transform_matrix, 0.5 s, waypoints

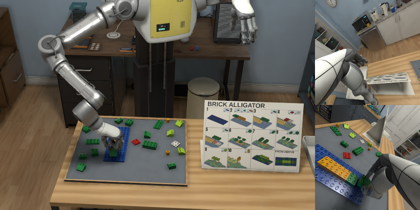R 519 -428 66, 1 0 -100, 41 91 0, 14, tips 15 30 134, 16 71 135, 7 48 68, -11 46 60. L 578 96 552, 0 0 -100, -100 0 0, 104, tips 9 10 133, 25 -112 135, 6 -113 135, -11 -113 131. Base. Camera 1781 -711 1222, -76 29 -58, 36 93 1
right matrix: -0.914 0.406 0.006 0.519 0.406 0.914 -0.002 -0.428 -0.006 0.001 -1.000 0.066; gripper: 0.014; thumb: 0.015 0.030 0.134; index: 0.016 0.071 0.135; middle: 0.007 0.048 0.068; ring: -0.011 0.046 0.060
left matrix: 0.001 -1.000 -0.002 0.578 -1.000 -0.001 0.001 0.096 -0.001 0.002 -1.000 0.552; gripper: 0.104; thumb: 0.009 0.010 0.133; index: 0.025 -0.112 0.135; middle: 0.006 -0.113 0.135; ring: -0.011 -0.113 0.131
base: 0.000 0.000 0.000

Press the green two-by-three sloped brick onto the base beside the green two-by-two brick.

right matrix: -0.915 0.403 0.017 0.519 0.403 0.915 0.005 -0.427 -0.013 0.011 -1.000 0.045; gripper: 0.000; thumb: 0.015 0.056 0.125; index: 0.020 0.044 0.125
left matrix: 0.001 -1.000 -0.003 0.578 -1.000 -0.001 0.001 0.096 -0.001 0.003 -1.000 0.552
